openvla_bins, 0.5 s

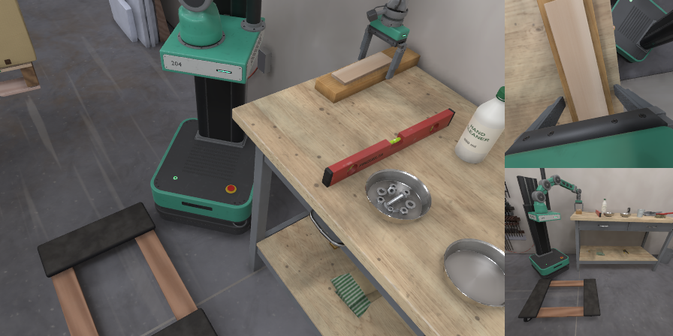R 394 -328 1310, -10 70 70, -57 -62 54, 110. Camera 1669, 4 -67 -74

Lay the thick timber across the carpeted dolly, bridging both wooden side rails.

127 133 133 128 128 128 162
